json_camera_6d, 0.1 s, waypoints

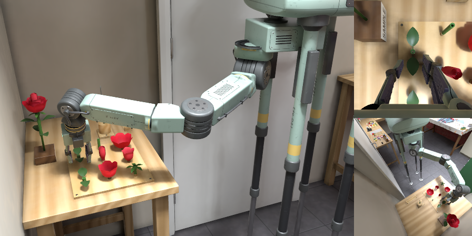R -332 133 1191, -12 71 70, 94 -16 32, 46. Base. Camera 635, -1 -91 -41
{"arm": {"position": [-0.332, 0.133, 1.191], "rotation": [-0.333, -0.689, 0.644, 0.936, -0.156, 0.316], "gripper": 0.046}, "base": [0.000, 0.000, 0.000]}

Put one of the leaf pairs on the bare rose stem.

{"arm": {"position": [-0.333, 0.133, 1.191], "rotation": [-0.341, -0.693, 0.635, 0.932, -0.162, 0.324], "gripper": 0.025}, "base": [0.000, 0.000, 0.000]}
